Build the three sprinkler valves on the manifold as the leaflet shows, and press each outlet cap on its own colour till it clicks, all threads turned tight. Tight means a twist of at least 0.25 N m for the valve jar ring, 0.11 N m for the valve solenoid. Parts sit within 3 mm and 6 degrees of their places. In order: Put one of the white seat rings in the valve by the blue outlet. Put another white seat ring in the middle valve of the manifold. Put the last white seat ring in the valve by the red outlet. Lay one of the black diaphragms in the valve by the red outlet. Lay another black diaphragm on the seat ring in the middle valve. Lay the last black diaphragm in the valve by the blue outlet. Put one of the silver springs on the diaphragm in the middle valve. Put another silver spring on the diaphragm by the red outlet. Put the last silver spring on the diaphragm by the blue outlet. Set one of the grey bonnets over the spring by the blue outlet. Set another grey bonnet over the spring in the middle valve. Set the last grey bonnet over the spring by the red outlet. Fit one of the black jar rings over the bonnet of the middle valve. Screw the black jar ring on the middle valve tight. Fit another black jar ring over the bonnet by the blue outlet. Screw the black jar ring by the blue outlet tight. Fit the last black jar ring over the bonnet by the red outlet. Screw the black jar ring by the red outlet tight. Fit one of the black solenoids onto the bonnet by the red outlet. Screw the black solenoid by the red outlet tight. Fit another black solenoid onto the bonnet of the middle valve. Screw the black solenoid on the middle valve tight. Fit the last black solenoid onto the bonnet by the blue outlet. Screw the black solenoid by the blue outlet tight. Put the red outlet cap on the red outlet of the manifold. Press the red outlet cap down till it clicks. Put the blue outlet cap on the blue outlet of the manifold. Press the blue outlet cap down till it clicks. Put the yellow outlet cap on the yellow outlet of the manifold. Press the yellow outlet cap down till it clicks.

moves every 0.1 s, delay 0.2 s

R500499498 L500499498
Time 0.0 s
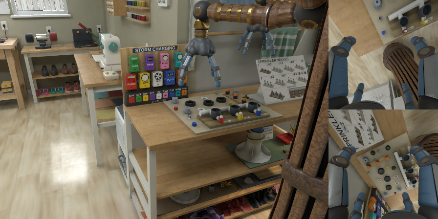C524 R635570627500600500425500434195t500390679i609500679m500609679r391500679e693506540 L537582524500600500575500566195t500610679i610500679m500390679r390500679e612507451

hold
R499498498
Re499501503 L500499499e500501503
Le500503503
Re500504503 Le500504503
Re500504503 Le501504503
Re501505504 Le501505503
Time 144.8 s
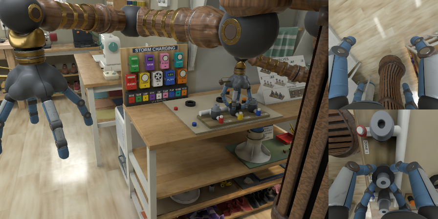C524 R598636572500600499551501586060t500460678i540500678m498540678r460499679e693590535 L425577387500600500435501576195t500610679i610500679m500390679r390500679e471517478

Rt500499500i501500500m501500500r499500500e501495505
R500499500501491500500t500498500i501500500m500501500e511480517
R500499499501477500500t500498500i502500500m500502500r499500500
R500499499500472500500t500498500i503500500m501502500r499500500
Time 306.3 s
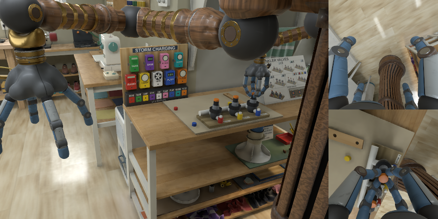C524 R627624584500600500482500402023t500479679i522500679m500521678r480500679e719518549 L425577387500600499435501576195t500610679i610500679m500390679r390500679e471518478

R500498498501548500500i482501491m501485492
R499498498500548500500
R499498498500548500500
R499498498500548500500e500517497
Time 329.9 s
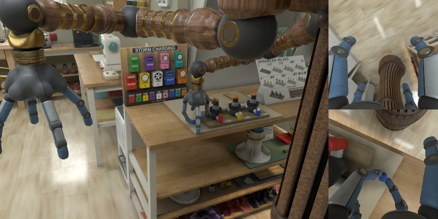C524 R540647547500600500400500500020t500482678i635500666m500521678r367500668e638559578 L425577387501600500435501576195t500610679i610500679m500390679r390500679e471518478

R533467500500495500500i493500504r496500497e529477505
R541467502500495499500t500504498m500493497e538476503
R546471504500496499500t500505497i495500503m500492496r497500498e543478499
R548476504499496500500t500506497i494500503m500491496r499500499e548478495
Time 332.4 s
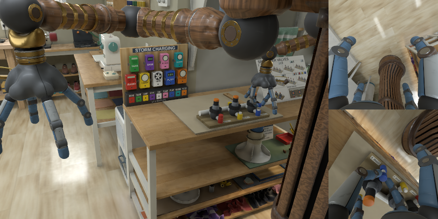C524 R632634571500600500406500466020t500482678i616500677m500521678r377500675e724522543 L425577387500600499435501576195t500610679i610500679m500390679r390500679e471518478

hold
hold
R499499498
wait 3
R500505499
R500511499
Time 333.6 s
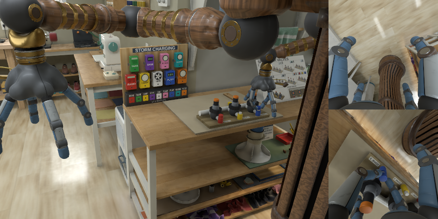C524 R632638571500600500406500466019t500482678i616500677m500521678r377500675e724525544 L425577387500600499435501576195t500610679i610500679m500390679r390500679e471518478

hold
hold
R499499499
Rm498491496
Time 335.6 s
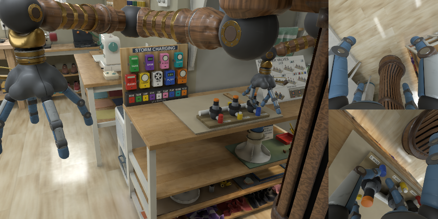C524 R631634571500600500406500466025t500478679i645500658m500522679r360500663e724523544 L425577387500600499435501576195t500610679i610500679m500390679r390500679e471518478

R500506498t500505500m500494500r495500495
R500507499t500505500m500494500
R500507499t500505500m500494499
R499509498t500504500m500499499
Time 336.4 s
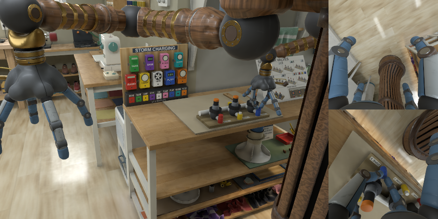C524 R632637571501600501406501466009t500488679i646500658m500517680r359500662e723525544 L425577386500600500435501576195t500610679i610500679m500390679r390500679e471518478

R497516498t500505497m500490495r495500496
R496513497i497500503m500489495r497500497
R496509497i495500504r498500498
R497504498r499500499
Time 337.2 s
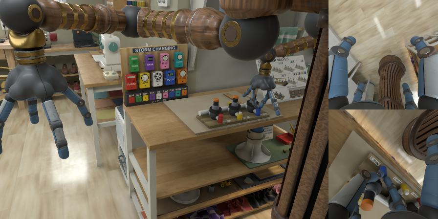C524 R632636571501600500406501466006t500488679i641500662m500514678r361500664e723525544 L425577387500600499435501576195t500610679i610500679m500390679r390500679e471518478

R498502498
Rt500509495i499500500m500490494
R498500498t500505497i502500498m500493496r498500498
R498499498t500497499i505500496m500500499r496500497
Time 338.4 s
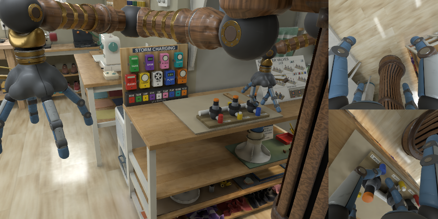C524 R631631571500600500408500462025t500477679i641500662m500522678r354500657e724522544 L425576387500600499435501576195t500610679i610500679m500390679r390500679e471518478

R493464511500487500500i506500495
R487464521500487500500i507500494
R482480532500486500500i508500493
R478501539500486500500i503500497
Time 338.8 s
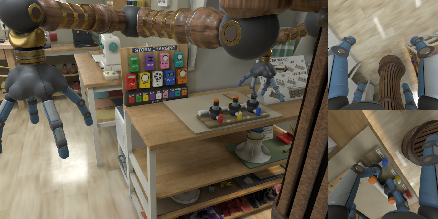C524 R629617575500600500416500445036t500472679i641500662m500527679r354500657e723510545 L425577387500600499435501576195t500610679i610500679m500390679r390500679e471518478

R477517541500487500500e469513532
R478526539501487500500
R479530536501487500500
R480531534501487500500
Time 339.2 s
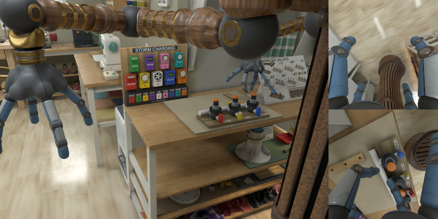C524 R619619592500600500430500429036t500472679i646500658m500528679r354500657e712509556 L425577387500600499435501576195t500610679i610500679m500390679r390500679e471518478

R481532534501487501500
R481532533501487501500e469522520
R484527528502487500500
R487520523502487500500
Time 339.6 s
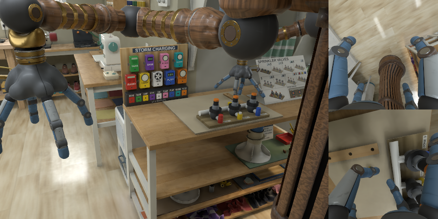C524 R610634608500600499446499416036t500472679i646500658m500528679r354500657e699521567 L425577387500600499435501576195t500610679i610500679m500390679r390500679e471518478

R491513516502489500500
R494508510501491500500
R497504506501494500500
R498501502501496500500
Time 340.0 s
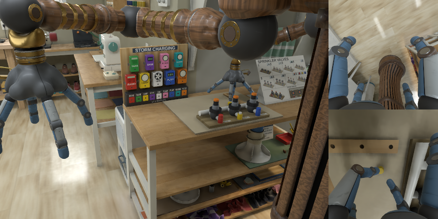C524 R605642618500600500463500407036t500472679i646500658m500528679r354500657e689527572 L425577387500600499435501576195t500610679i610500679m500390679r390500679e471518478

R499500500
hold
hold
hold
hold
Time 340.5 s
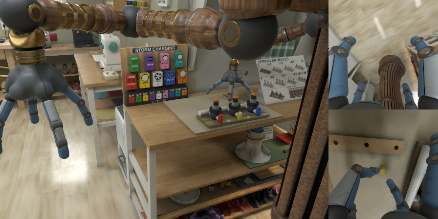C524 R604643620500600500468500405036t500472679i646500658m500528679r354500657e687528573 L425577387500600499435501576195t500610679i610500679m500390679r390500679e471518478

R500504499
R500511499
R500516499
R501516499t500503500m500497500
R500511498t500505500m500495500e495507501
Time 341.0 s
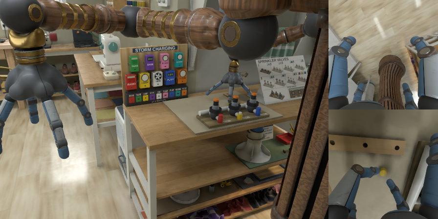C524 R604647620500600500468500405036t500472679i646500658m500528679r354500657e686530573 L425577387500600499435501576195t500610679i610500679m500390679r390500679e471518478

R500506498t500505500e495502502
Rt500505500m500495500
R500500499t500505500m500495500
Rt500505500m500495500
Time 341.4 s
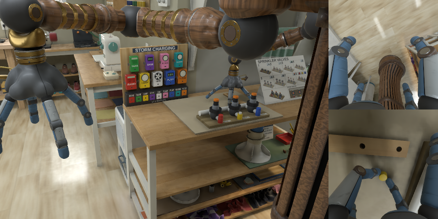C524 R604651620500600500468500405028t500476679i646500658m500524679r354500657e685533573 L425576387500600499435501576195t500610679i610500679m500390679r390500679e471518478

Rt500505500m500494500
Rt500502498i499500501m499495497r501500501
Rt500505496i495500504m499491494r503500503
R500501500t500508495i492500506m499486492r507500506
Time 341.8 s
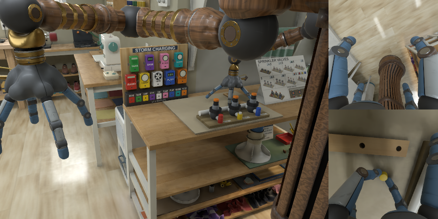C524 R604651619500600500468500405021t500481680i646500658m501522680r354500657e685533573 L425577387500600500435501576195t500610679i610500679m500390679r390500679e471518478

R500496499i492500506m500488494r508500506
R500492498i492500506r508500506
R500485498500502500500i492500506r508500506
R499478497500505500500i492500505r508500505
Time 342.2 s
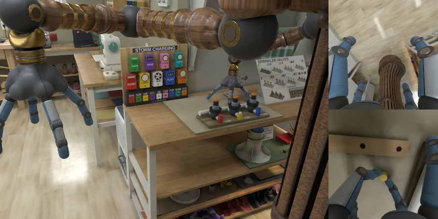C524 R604651620500600500468500405020t500481679i638500664m500520678r361500663e685533573 L425577387500600499435501576195t500610679i610500679m500390679r390500679e471518478

R498471495500508500500i492500505r508500505
R497465493500509500500i492500505r508500505e504480500
R495458487500510500500i492500505r508500505e504476500
R492455481500510500500i492500505r508500504e505473499
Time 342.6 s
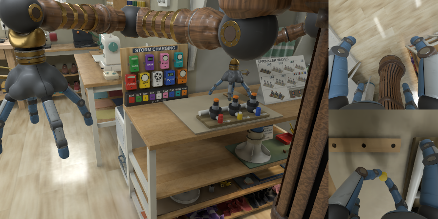C524 R604642619500600500461500408020t500481679i629500669m500520678r370500669e687528573 L425577387500600499435501576195t500610679i610500679m500390679r390500679e471518478

R490457475500510500500i491500504r508500504
R488459470499510500500i493500503r507500504
R486463465499509500500
R485468462499509500500e497482501
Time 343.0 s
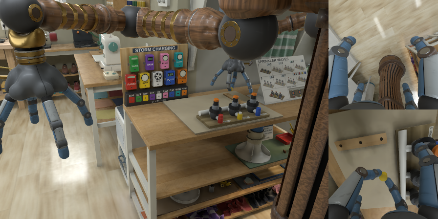C524 R600624611500600501447501415020t500481679i620500675m500520678r379500674e691516572 L425577387500600499435501576195t500610679i610500679m500390679r390500679e471518478

R485474458499510500500e494483502
R485478455499510500500e495486502
R486484452499510500500e493492503
R488489451499510500500e492496504
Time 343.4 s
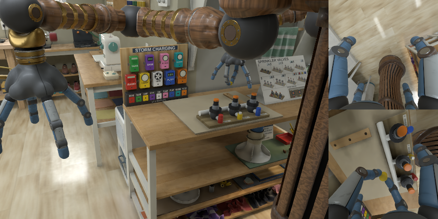C524 R594608592500600501433501426020t500481679i616500677m500520678r384500677e691507571 L425577387500600499435501576195t500610679i610500679m500390679r390500679e471518478

R491499450499509500500e492503505
R496509451499509500500e492509505
R503521457499510500500e498518503
R510530466499510500500e502524501
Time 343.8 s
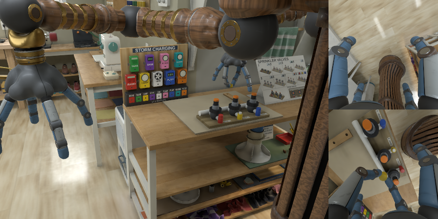C524 R589606571500600501423501437020t500481679i616500677m500520678r384500677e689504572 L425577387500600499435501576195t500610679i610500679m500390679r390500679e471518478

R518537478499509500500
R522540488500509500500
R522536496500510500500
R518527501500510500500
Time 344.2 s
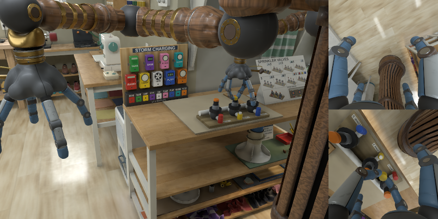C524 R595620558500600500414500449020t500481679i616500677m500520678r384500677e691513572 L425577387501600500435501576195t500610679i610500679m500390679r390500679e471517478

R513519502500509500500
R508512501500507500500
R504506500500504500500
R503503499500503500500
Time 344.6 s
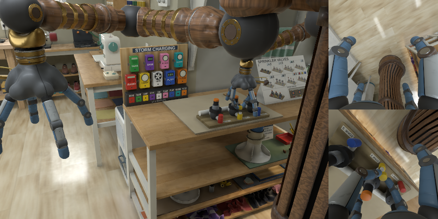C524 R602632559500600500407500462020t500481679i616500677m500520678r384500677e698523567 L425577387500600500435501576195t500610679i610500679m500390679r390500679e471517478

hold
Rm501490495r501500500
hold
hold
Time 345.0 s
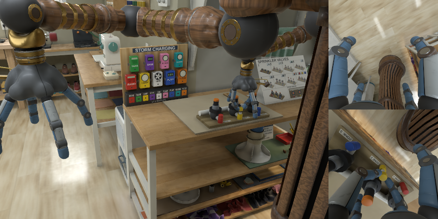C524 R603633559500600500406500466020t500481679i616500677m500520678r384500677e700525566 L425577387500600500435501576195t500610679i610500679m500390679r390500679e471517478

hold
R500505500
R500510501e494506503
R500510501e494506503
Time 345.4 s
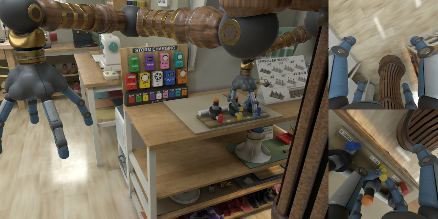C524 R603634559500600500406500466019t500481679i616500677m501520678r385500677e700525566 L425577387500600499435501576195t500610679i610500679m500390679r390500679e471517478

R500508500e496505502
R500505498
R499503498
R499501499t500508495m498490495
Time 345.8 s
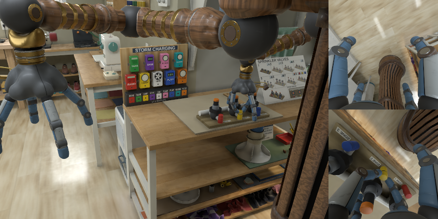C524 R603638560500600500406500466019t500481679i616500677m502520678r385500677e699527566 L425577387500600499435501576195t500610679i610500679m500390679r390500679e471518478

hold
hold
Rt500504498m499495498
Rt500500501m501500500
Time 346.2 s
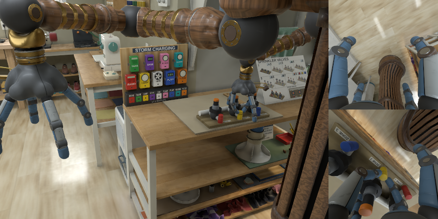C524 R603639560500600500406500466019t500481678i616500677m502520678r385500677e699528566 L425577387500600500435501576195t500610679i610500679m500390679r390500679e471518478

Rt500499500m500501500
Rt500499500m500502500
Rt500498499m499503500
Rt500498500m499503500
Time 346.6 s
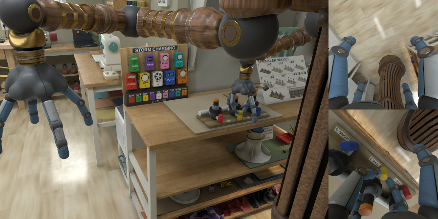C524 R603639560500600500406500466022t500479679i616500677m503521679r385500677e699528566 L425577387500600499435501576195t500610679i610500679m500390679r390500679e471518478

Rt500496500m500503500
Rt500497500m500502500
Ri512500494m499502500r487500494
Rt500499500i517500491r480500489
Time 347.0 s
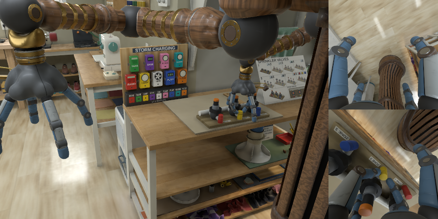C524 R602639560500600500406500466028t500477679i616500677m502524678r385500677e698528566 L425577387500600499435501576195t500610679i610500679m500390679r390500679e471518478

R500497499i517500490m498501500r477500486
R500492498i516500489r484500489
R500489498t500505500i515500488m499496500r487500490
R500489498
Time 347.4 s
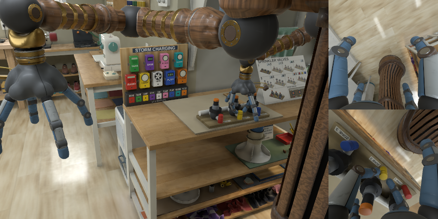C524 R602638560500600500406500466032t500474679i632500668m501526678r364500666e699528566 L425577387500600499435501576195t500610679i610500679m500390679r390500679e471518478

R501492499t500505500m500496500
Rt500505500i503500498m500496500
R500501499t500505500m500496500
R500505499t500505500m500496500
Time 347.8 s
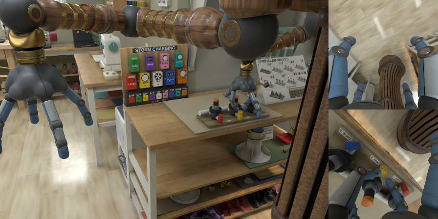C524 R603634560500600500406500466022t500480679i645500658m500522679r354500658e699525566 L425577387500600500435501576195t500610679i610500679m500390679r390500679e471518478

R500507499t500505500m500495500
R500508499t500505500m500495500
R500508498t500505500m500495500
R499511498t500505500m500500499
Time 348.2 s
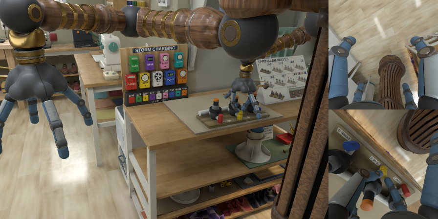C524 R603636560500600500406500466012t500486679i646500657m500517679r354500658e699527566 L425577387500600500435501576195t500610679i610500679m500390679r390500679e471518478

R499514498t500505500m500500499
R498516498t500506500
R498517498t500505497i499500501m500490495
R497517497i496500503m500488495r502500501
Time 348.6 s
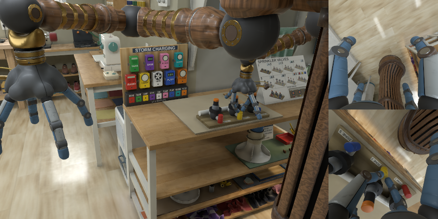C524 R603637560501600501406501466010t500490679i646500657m500520680r354500658e699527566 L425577386500600500435500576195t500610679i610500679m500390679r390500679e471518478

R497515497i495500505r503500502
R497510497i495500504r503500502
R498506497i496500503r504500503
R498503498
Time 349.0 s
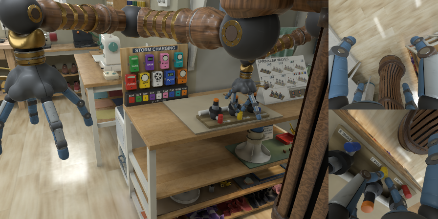C524 R603637560501600501406501466010t500489678i643500660m500519679r357500660e699527566 L425577386500600500435501576195t500610679i610500679m500390679r390500679e471518478

R498501498i498500501r503500503
hold
hold
R499501498t500506497i500500501r502500501
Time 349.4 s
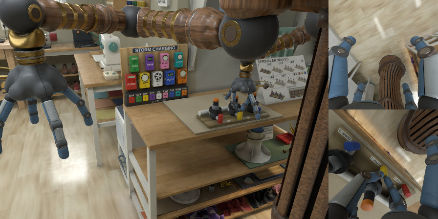C524 R603636560501600500406501466006t500489679i638500663m501515678r360500663e698527566 L425577387500600499435501576195t500610679i610500679m500390679r390500679e471518478

R499499498t500502498i502500499m500496497r499500499
R499498498t500496499i505500496m500501499r495500496
R499496498t500492500i506500494m500505501r492500494
R500492498t500492501i506500495
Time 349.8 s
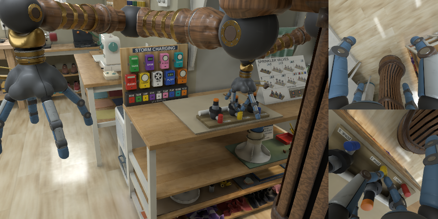C524 R602636560500600500406500466006t500489679i639500663m500514678r361500663e699527566 L425577387500600499435501576195t500610679i610500679m500390679r390500679e471518478

R501490499
R504490500t500493500m500507500
R507490502t500489500m500512500
R513487505t500484500m500516500
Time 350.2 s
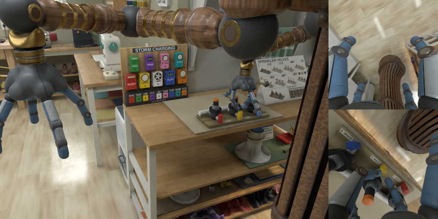C524 R603633560500600500406500466019t500480679i646500657m500519679r355500659e699525566 L425577387500600500435501576195t500610679i610500679m500390679r390500679e471518478

R519483508t500485500m500516501
R527479512e521473484 Le501502501
R533476516
R536475517
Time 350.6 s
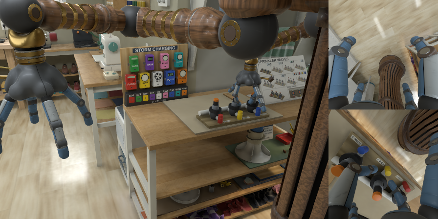C524 R609626563500600500406500466053t500463679i646500657m500536679r355500659e705519562 L425577387500600500435501576195t500610679i610500679m500390679r390500679e471518478

R537476517
R537478518
R537478518
R538479518e517477473
